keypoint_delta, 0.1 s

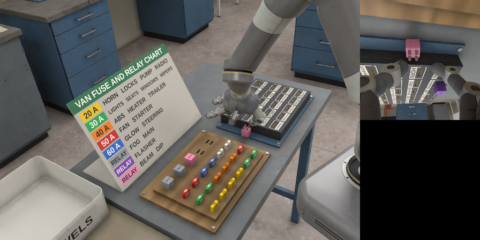R 153 746 1019, 12 90 41, -88 -10 47, 38, tips 0 -32 176, 30 118 163, 0 30 178, -30 118 163. Camera 799, -5 58 81, 100 9 0

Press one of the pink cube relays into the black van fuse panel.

R501510487512490516511493514t500500500i500503497m500500500r500503497
